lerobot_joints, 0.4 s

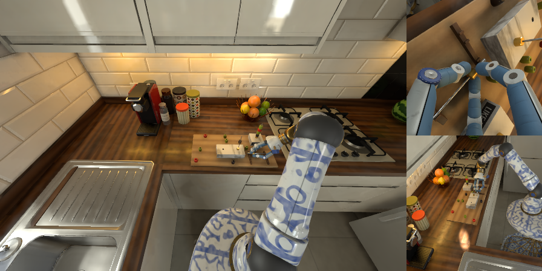R joints 15 43 -12 89 44 83 -84, 510 -30 941, -11 70 -71, 80 49 35, 11, tips 0 -14 147, 10 6 147, -13 8 147. Torso joints 522. Base. Camera 19 165 1547, 68 12 -72, 18 -98 0
{"j1.pos": 15.2, "j2.pos": 43.1, "j3.pos": -11.7, "j4.pos": 88.8, "j5.pos": 43.6, "j6.pos": 83.3, "j7.pos": -84.3, "grip.pos": 8, "thumb_x.pos": 0.0, "thumb_y.pos": -14.0, "thumb_z.pos": 146.8, "index_x.pos": 9.9, "index_y.pos": 5.5, "index_z.pos": 146.7, "middle_x.pos": -13.1, "middle_y.pos": 8.3, "middle_z.pos": 146.8, "t1.pos": 521.9, "forward.pos": 0.0, "left.pos": 0.0, "turn_left.pos": 0.0}

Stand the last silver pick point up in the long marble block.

{"j1.pos": 15.2, "j2.pos": 41.8, "j3.pos": -11.8, "j4.pos": 88.8, "j5.pos": 43.3, "j6.pos": 84.1, "j7.pos": -83.4, "grip.pos": 0, "thumb_x.pos": 0.0, "thumb_y.pos": -7.5, "thumb_z.pos": 144.4, "index_x.pos": 3.0, "index_y.pos": 1.7, "index_z.pos": 142.8, "middle_x.pos": -5.3, "middle_y.pos": 2.7, "middle_z.pos": 143.5, "t1.pos": 521.9, "forward.pos": 0.1, "left.pos": 0.0, "turn_left.pos": 0.0}
